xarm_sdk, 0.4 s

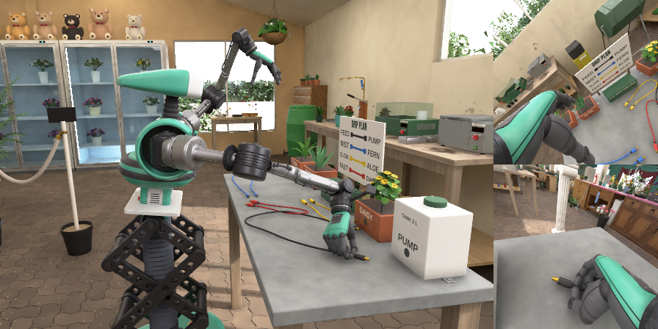R 567 -451 846, 24 -32 -91, -75 -66 3, 0, tips 18 36 106, 19 53 108, 6 44 68, -10 40 60, -21 40 54. L 451 206 1361, 0 0 -100, -100 0 0, 96, tips 15 12 123, 21 -106 124, 4 -106 125, -13 -107 122, -28 -104 102. Base. Camera 148 -1309 1324, 14 97 -21, 99 -14 -2
right.set_servo_cartesian([567.5, -451.0, 846.5, 177.8, -23.7, -47.8])
right.set_gripper_position(0)
right.move_thumb(17.8, 36.1, 106.1)
right.move_index(19.1, 53.0, 108.0)
right.move_middle(6.3, 43.7, 68.1)
right.move_ring(-9.6, 40.0, 60.4)
right.move_little(-20.6, 39.8, 54.4)
left.set_servo_cartesian([451.2, 205.7, 1361.4, -179.9, -0.2, -90.0])
left.set_gripper_position(850)
left.move_thumb(15.0, 12.0, 123.1)
left.move_index(21.1, -105.7, 124.2)
left.move_middle(4.0, -106.2, 125.3)
left.move_ring(-12.6, -106.9, 121.5)
left.move_little(-28.1, -104.4, 102.2)
base.move(0.0, 0.0, 0.0)

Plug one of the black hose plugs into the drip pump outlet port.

right.set_servo_cartesian([567.4, -450.7, 850.1, 177.8, -23.7, -47.8])
right.move_thumb(18.9, 46.2, 100.7)
right.move_index(21.1, 42.8, 101.6)
right.move_middle(6.3, 43.8, 63.6)
right.move_ring(-9.5, 40.9, 57.0)
right.move_little(-20.8, 40.2, 52.1)
left.set_servo_cartesian([451.1, 205.7, 1361.6, -179.9, -0.2, -90.0])
base.move(0.1, -0.1, 0.0)
